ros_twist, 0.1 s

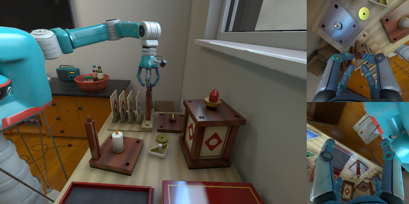R 245 -66 343, 0 0 -100, -9 100 0, 126, tips 0 -73 123, 72 0 123, 0 72 123, -72 0 123. L 456 405 217, -1 0 -100, 28 -96 0, 29, tips 0 21 123, 21 0 123, 0 -21 123, -21 0 123. Base. Camera 685 -179 427, -30 85 -43, 94 34 2

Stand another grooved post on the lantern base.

right_twist: {linear: {x: 0.000, y: 0.000, z: 0.000}, angular: {x: 0.00, y: 0.00, z: 0.00}}
right_gripper: {position: 0.126}
right_thumb: {thumb_x: 0.000, thumb_y: 0.000, thumb_z: 0.000}
right_index: {index_x: 0.000, index_y: 0.000, index_z: 0.000}
right_middle: {middle_x: 0.000, middle_y: 0.000, middle_z: 0.000}
right_ring: {ring_x: 0.000, ring_y: 0.000, ring_z: 0.000}
left_twist: {linear: {x: -0.006, y: 0.005, z: -0.028}, angular: {x: 0.00, y: 0.00, z: 0.00}}
left_gripper: {position: 0.029}
left_thumb: {thumb_x: 0.000, thumb_y: 0.000, thumb_z: 0.000}
left_index: {index_x: 0.000, index_y: 0.000, index_z: 0.000}
left_middle: {middle_x: 0.000, middle_y: 0.000, middle_z: 0.000}
left_ring: {ring_x: 0.000, ring_y: 0.000, ring_z: 0.000}
cmd_vel: {linear: {x: 0.000, y: 0.000}, angular: {z: 0.00}}
